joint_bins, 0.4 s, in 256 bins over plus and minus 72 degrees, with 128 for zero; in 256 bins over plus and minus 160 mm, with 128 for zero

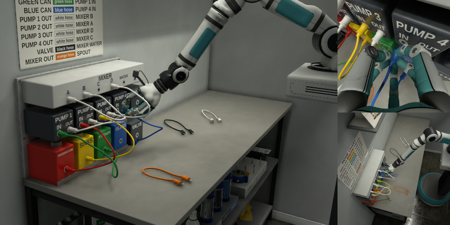R joints -24 54 93 -21 -19 166, 734 341 190, 65 42 -64, -20 -71 -67, 14, tips 0 -15 144, 21 -7 147, 8 12 144, -9 13 145, -15 -5 145. Torso joints 878. Base. Camera -103 1576 641, 45 -85 -29, -88 -48 3

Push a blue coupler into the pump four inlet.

127 128 127 132 130 124 0 128 127 129 129 127 128 128 128 128 128 129 128 127 128 128 128 128 128 128
